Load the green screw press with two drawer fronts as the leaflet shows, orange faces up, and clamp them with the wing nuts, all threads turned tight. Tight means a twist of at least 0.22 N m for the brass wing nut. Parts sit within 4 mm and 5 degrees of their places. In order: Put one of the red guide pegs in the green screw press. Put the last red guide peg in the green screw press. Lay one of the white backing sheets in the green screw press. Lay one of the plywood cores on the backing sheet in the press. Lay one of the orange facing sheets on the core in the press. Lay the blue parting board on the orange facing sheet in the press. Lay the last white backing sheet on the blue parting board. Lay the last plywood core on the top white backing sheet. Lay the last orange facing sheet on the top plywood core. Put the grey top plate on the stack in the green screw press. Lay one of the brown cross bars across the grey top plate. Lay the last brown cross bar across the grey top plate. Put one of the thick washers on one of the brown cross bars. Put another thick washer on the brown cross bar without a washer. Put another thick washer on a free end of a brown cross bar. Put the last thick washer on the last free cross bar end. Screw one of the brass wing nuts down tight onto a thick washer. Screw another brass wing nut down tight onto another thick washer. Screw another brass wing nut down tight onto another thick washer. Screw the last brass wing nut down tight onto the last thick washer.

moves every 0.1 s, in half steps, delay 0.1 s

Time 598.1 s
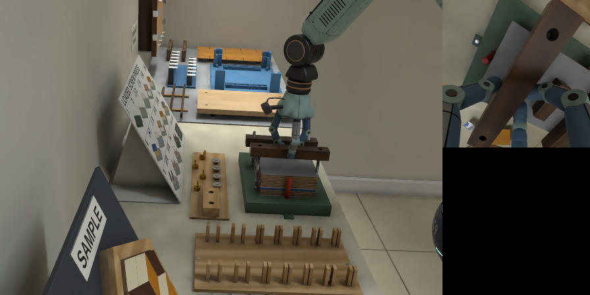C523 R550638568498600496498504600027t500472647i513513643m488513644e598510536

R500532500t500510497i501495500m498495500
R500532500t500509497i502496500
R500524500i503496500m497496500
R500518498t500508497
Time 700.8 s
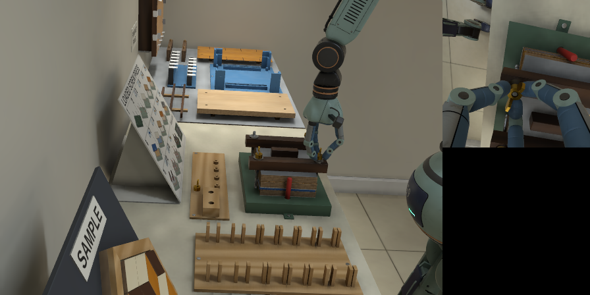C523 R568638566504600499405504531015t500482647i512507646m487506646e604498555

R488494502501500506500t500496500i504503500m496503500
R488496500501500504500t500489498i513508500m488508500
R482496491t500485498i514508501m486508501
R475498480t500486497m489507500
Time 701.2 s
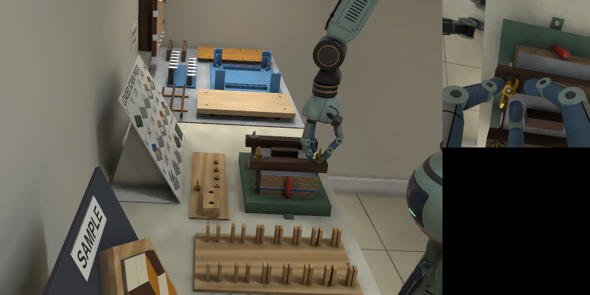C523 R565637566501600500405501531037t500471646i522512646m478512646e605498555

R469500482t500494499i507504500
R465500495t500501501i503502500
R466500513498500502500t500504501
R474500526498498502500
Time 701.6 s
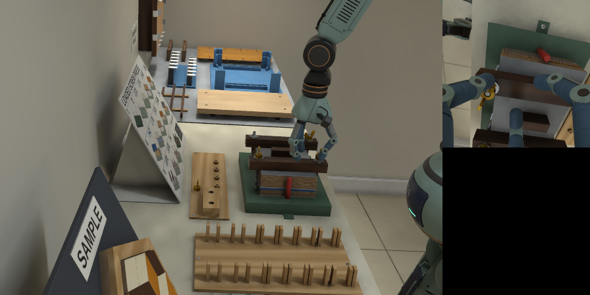C523 R557637565500600499405500531052t500463647i528516647m472516646e602500554

R487502532500488500500t500505500
R499502531500476500500t500505500
R516502524500470502500t500504500
R529502516502468502500
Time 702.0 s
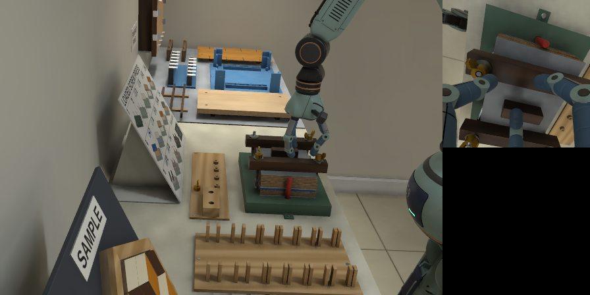C523 R558637571500600499401500514047t500471646i528516647m472516646e601500557

R537500502502466500500
R540500486500466500500
R532502469500468500500t500496501
R522502458500470500500t500495501
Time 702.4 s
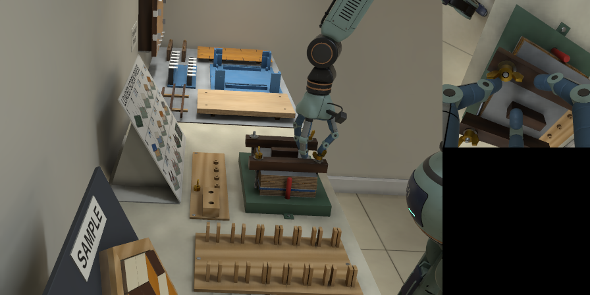C523 R565637567500600500400500490047t500471646i528516647m472516646e604498556

R507500454500470500500t500495501
R491500455500470500500t500495500
R476500463500470500500
R468500475500468500500
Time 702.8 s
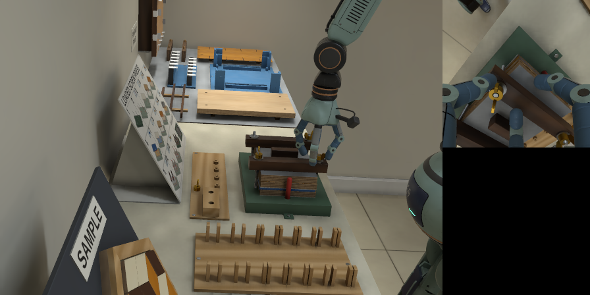C523 R563637559500600500405500470052t500463647i528516647m472516646e604498552

R467500493500468500500t500503499
R469500509500470500500t500505499
R481500521500470500500t500506499
R494502529500470500500t500506499
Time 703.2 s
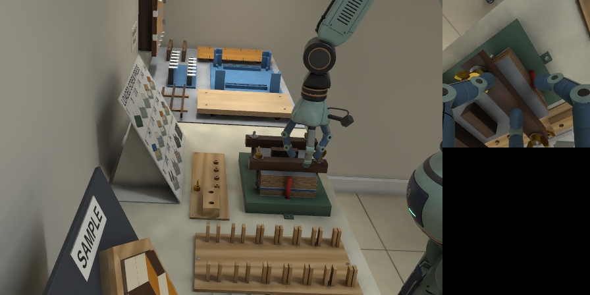C523 R558637560500600500414500449051t500465647i528516647m472516646e601500552

R509502531500470500500
R526502526500468500500
R539500514500468500500t500498501
R545500501500468500500t500496502
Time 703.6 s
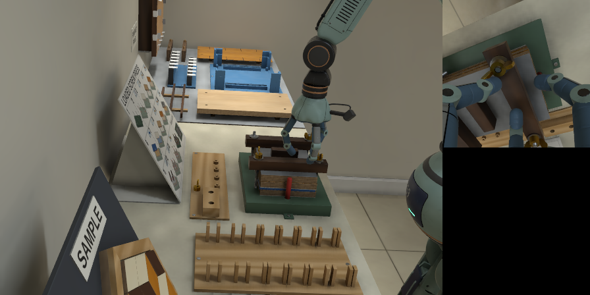C523 R562637565500600500428500430046t500472645i528516647m472516646e603499554

R544502485500470500500t500494502
R540502470500470500500t500494502
R526500460500470500500t500495501
R509500456500470500500
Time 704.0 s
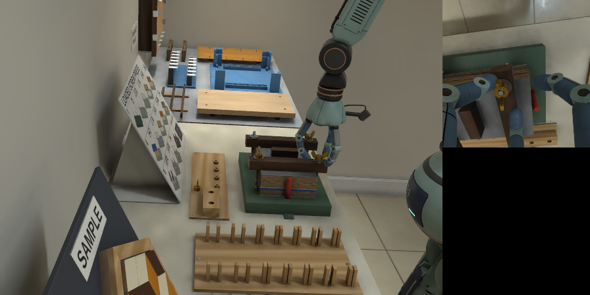C523 R569637559500600500446499416051t500464648i528516647m472516646e607497552

R492500461500470498500t500501499
R479500471500470500500t500503499
R474500486500470500500t500505499
R472500502500468500500t500506499
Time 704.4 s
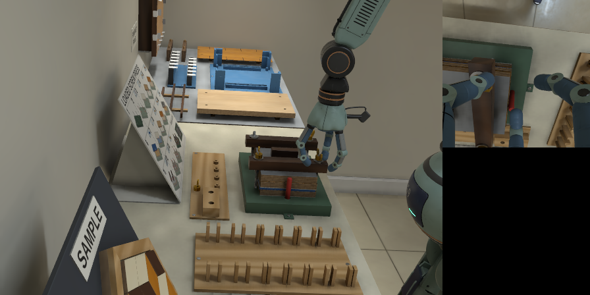C523 R566637553500600500467500406052t500463647i528516647m472516646e605497549

R476500518500468500500t500506499
R484500531500470500500
R501502536500470500500
R518502536500468502500
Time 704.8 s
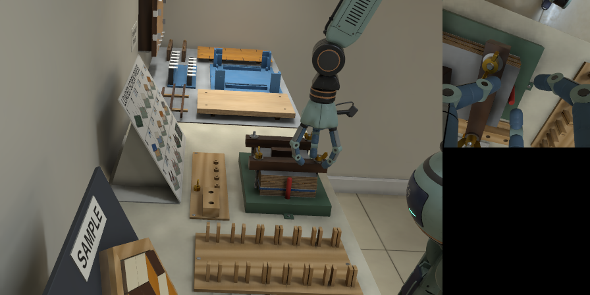C523 R564638559500600500492500400046t500472646i528516647m472516646e604498551

R533502529500468502500t500496501
R543502518500470500500t500495501
R547500501500470498500t500494501
R545500487500470498500
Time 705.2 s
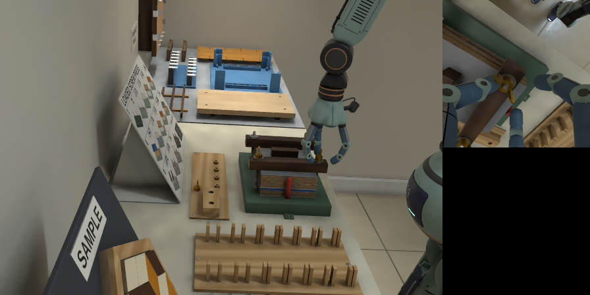C523 R571638562500600500513500401050t500467647i528516647m472516646e607496553

R535500474500470500500t500498500
R521500466500470500500t500501500
R505502465500470500500
R492500471500470500500t500505499
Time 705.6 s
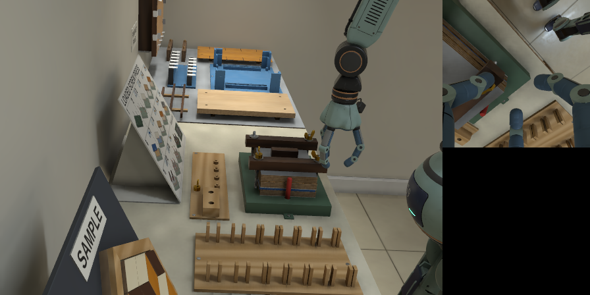C523 R576638555500600500538500408053t500462647i528516647m472516646e609495550

R477500483500470500500t500506499
R469500497500470500500t500505499
R470502513500468500500t500503500
R476502528500468500500
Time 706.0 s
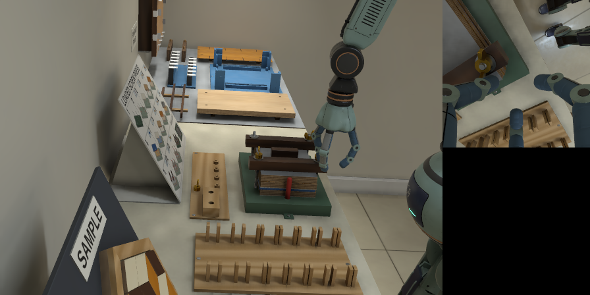C523 R571638556500600500558500419047t500471646i528516647m472516646e607496550

R490500538500470500500t500498501
R505500544500470500500t500496501
R520502539500470500500t500495501
R531502532500476500500t500495501
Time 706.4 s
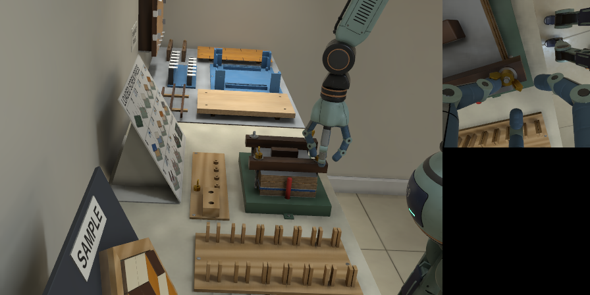C523 R572638563500600499573500432048t500469646i528516647m472516646e607496554

R530502512500508500500t500496501
R525500490500546500500
R508500472500580498500
R495500466500604498500t500502499
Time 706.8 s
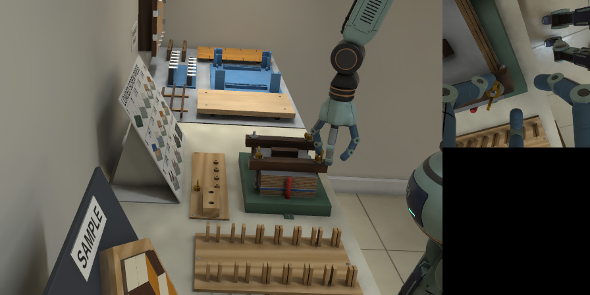C523 R576638562500600499551500414052t500463648i528516647m472516646e609495553

R483500468500614500500t500504499
R473500472498618500500
R466500479498618500500t500506499
R460500488498618500500
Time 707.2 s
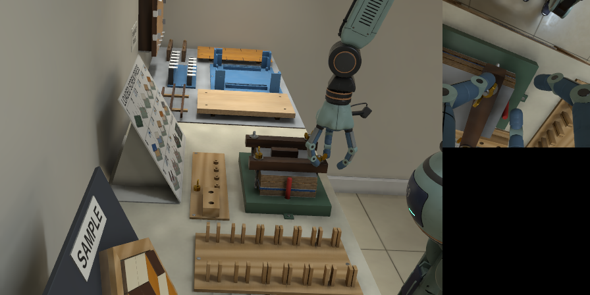C523 R571638557500600500468500405052t500463647i528516647m472516646e607496550

R457500498498616500500t500506498
R457500509498616500500t500506498
R461500520498616500500t500506498
R466500531500618500500
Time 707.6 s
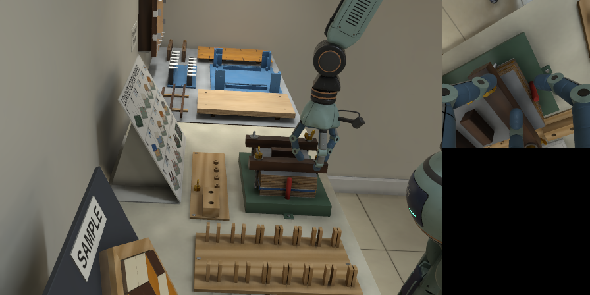C523 R561638559500600499403500474050t500466647i528516647m472516646e602499551

R474500540500616500500t500506499
R482500543500616500500
R495500545500616500500t500506499
R503500546500610502500
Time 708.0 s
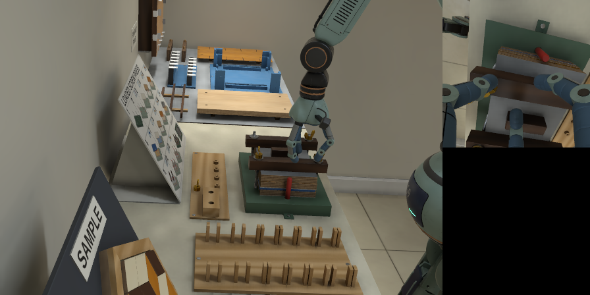C523 R558638567501600499412501548050t500466647i528516647m472516646e600501555

R510500539500596502500
R515500530500578500500
R511500519500546500500
R505500509
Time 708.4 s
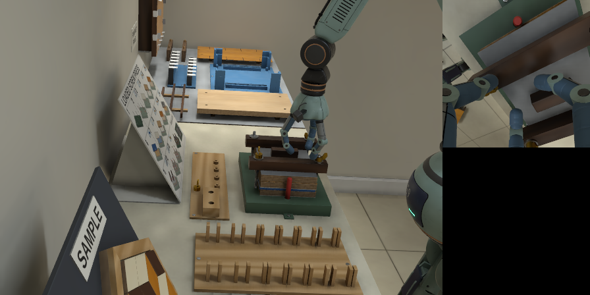C523 R560638572500600499452501588050t500467647i528516647m472516646e601500558

Rt500506498
hold
R505500505500506500500
R516500514500544500500t500505499
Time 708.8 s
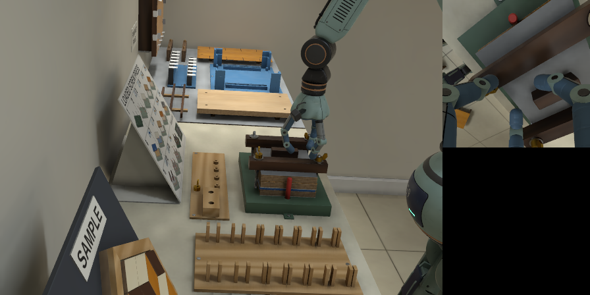C523 R561638573500600499459501591049t500468646i528516647m472516646e601500558

R527500520500582500500
R536500521500598500500
R539500514500596498500
R540500508500592498500
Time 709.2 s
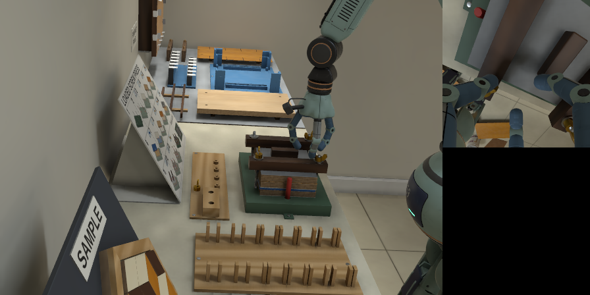C523 R566638576500600499520501598050t500467647i528516647m472516646e604499560

R539500502500586500500
R540500496500586500500
R537500492500580498500
R527500494500548498500t500508498
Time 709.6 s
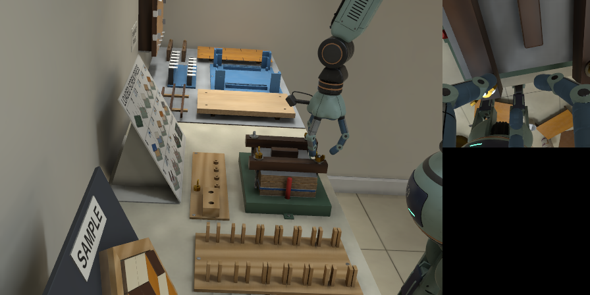C523 R573638575499600500578501563052t500464647i528516647m472516646e607497560

R517500495500516498500t500509498
Rt500510497
Rt500511497
R512502498498502498500t500512497
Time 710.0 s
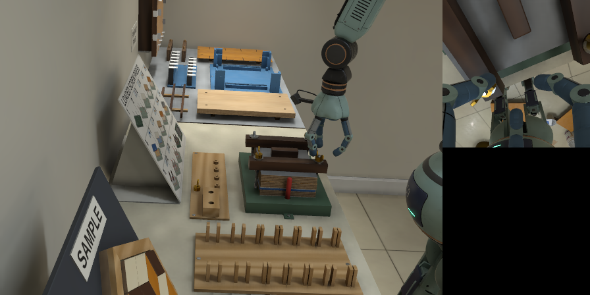C523 R573638575499600500580500560052t500464647i528516647m472516646e608497559

R519502493498524498500
R526500486500548498500t500513497
R528500482500558498500
R525500478500562498500t500512496
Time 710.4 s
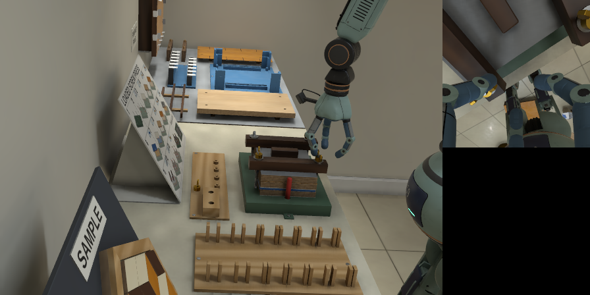C523 R576638573499600500596501527051t500465647i528516647m472516646e609496559

R525500476498562498500t500513496
R523500476498558498500
R519500481500536498500t500514496
R514500488500512498500t500515496
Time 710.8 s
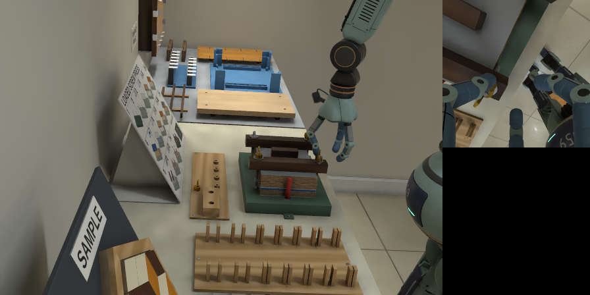C523 R577638570499600500600501493051t500464647i528516647m472516646e610496557

R513500492
Rt500516495
hold
R517500489500500498500t500517495
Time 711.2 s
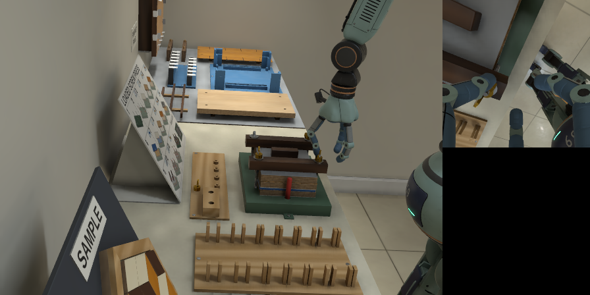C523 R577638570499600500600501491051t500464647i528516647m472516646e610496557

R520500487500502498500t500518495
R520500485
R520500485t500519494
R520500485
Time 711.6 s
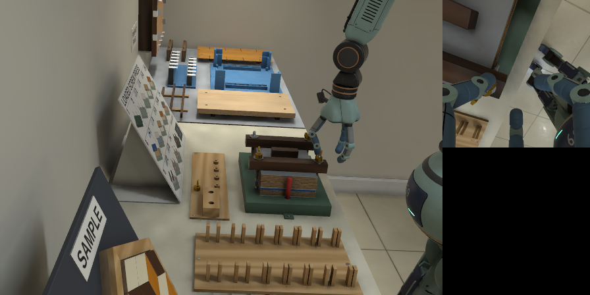C523 R578638570499600500599501488052t500463647i528516647m472516646e610495556

Rt500521493
hold
Rt500522493
R516500487t500512496i495497500m504498500
R499494494t500505499
R484484500t500503499
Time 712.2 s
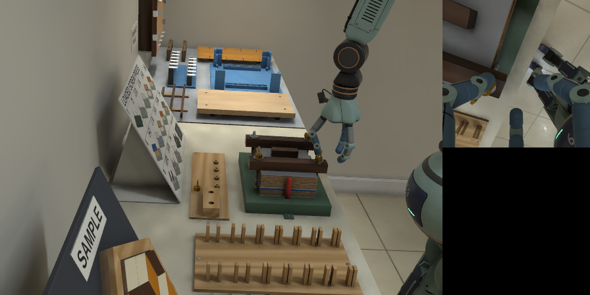C523 R577637569500600500599500489047t500464647i525514647m475515646e610495556

R480466501498486498500t500502500i496498500m504498501
R482454503497472496500t500504499i495497498m504498499
R468464503495446495500t500515495i482490491m517490492
R444480503493420495500t500505500i499500500m501499500
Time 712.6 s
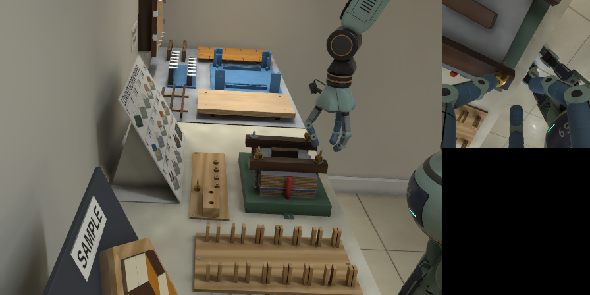C523 R571630570503600498598497519025t500474644i514508643m484509643e614493555

R421488502493408497500t500503501
R407492502494404501500t500500503
R399494501495402505500t500509497i491495496m510494496
R395496502495404507500t500502500i502501500m499501500
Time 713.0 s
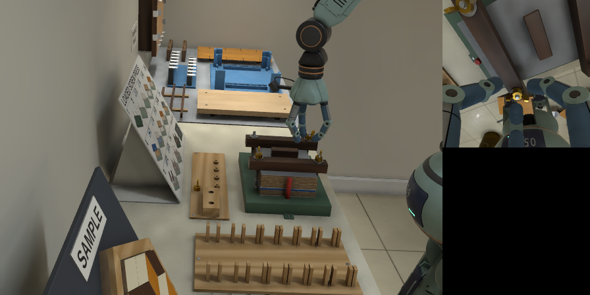C523 R551628570505600496562500579024t500478645i516510644m484509645e604499556

R395500504495404507500i503501501m498501501
R395504504495402507500
R397512504497404509500
R401524503499402508500
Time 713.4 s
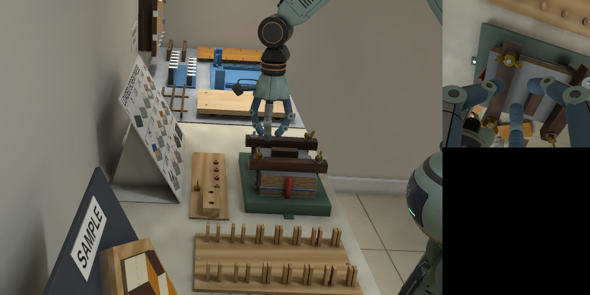C523 R528629571503600495494505600033t500475646i521512646m479512647e591508558

R405542498499400506500
R410556496499400504500
R414566495501400504500
R416570495501400506500
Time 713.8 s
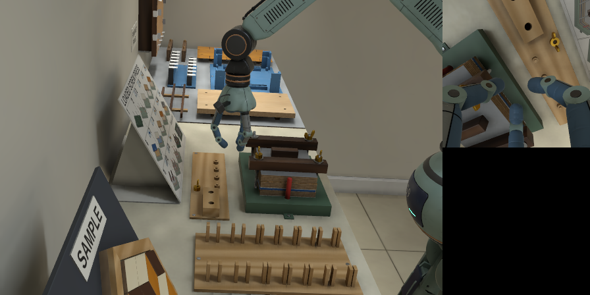C523 R509642570504600497427505568033t500475646i521512646m479512647e576524558

R420570494501402506500
R426566493503412508500
R445552494503432508500
R465534497503456506500
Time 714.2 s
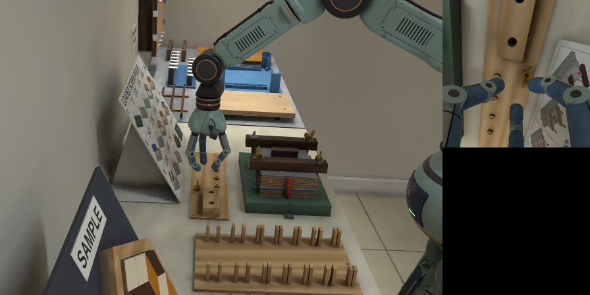C523 R495653569501600499402502521033t500475646i521512646m479512647e566542557

R484516500501478504500
R496504501500494502500
R500500500
hold
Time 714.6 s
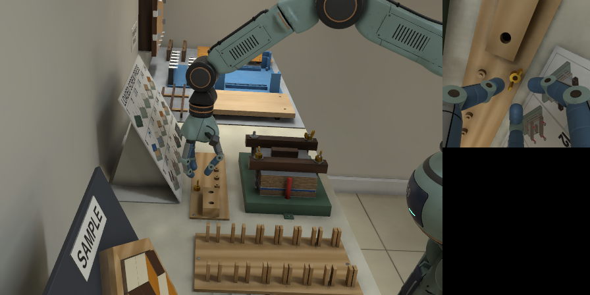C523 R493655569500600500401500511033t500475646i521512646m479512647e564544557

R500504500
R500524502
R500546502500498500500
R500552502
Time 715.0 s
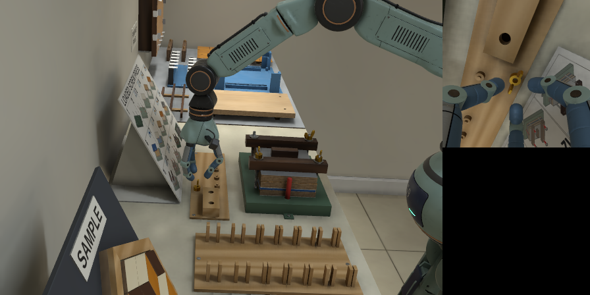C523 R493661569500600500401500511033t500475646i521512646m479512647e563548558

R500544500
R500526500
R500510500
hold
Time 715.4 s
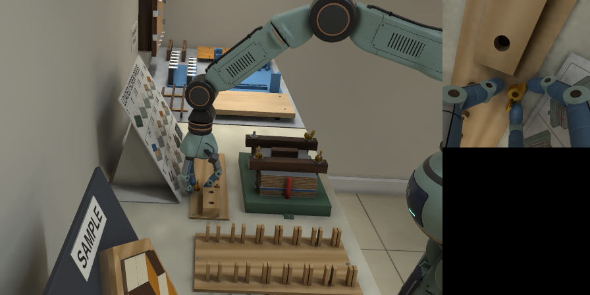C523 R493667569500600500401500510033t500475646i521512646m479512647e562552558

Rm499501500
Rt500506500i495497500m505497500
R500502500t500512500i490494500m510494500
Ri490494500m510494500
R500504500t500503499i495498498m505497498
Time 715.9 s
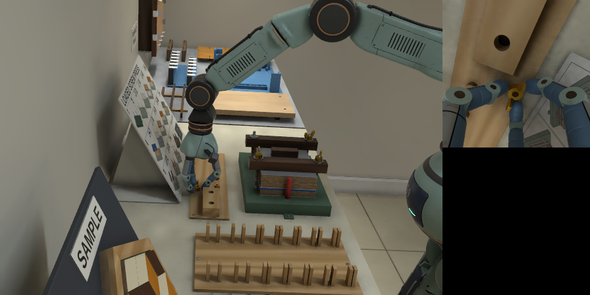C523 R493667569500600500401500511017t500484647i515508647m485508647e562552558

R500506500t500505497i493496496m507496496
Rt500508496i491494494m510494494
Rm509494495
Ri493494496
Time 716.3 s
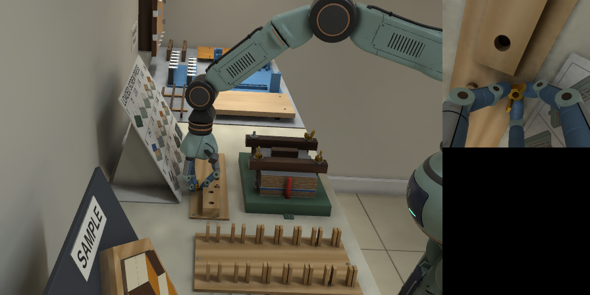C523 R493667569500600500401500510014t500485646i512508645m488508645e562552558

hold
R500502500m507494496
R500496500
R498472500
